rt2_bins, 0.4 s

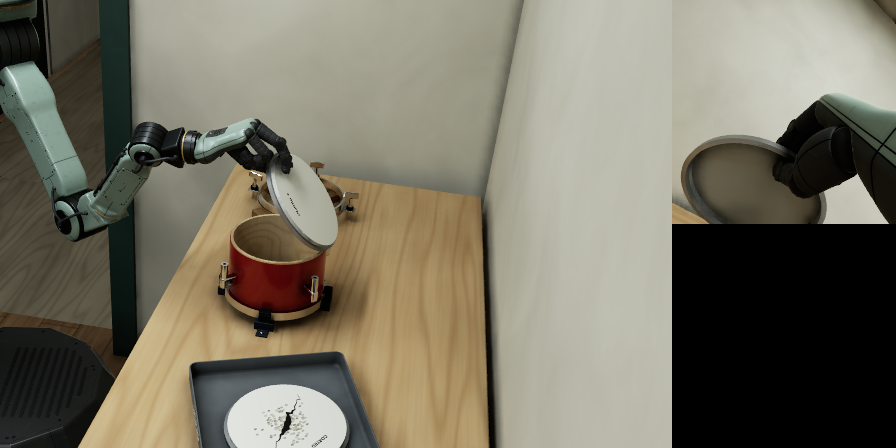R 677 -364 1108, 83 -19 -53, 52 -12 85, 0, tips 20 51 146, 30 66 149, 7 65 148, -14 51 67. Base. Camera 579 -1891 1848, 12 86 -49, 99 -9 9

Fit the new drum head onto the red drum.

0 129 129 112 128 128 128 254 128 128 128 128 128 128 128 128 128 128 128 128 128 128 128
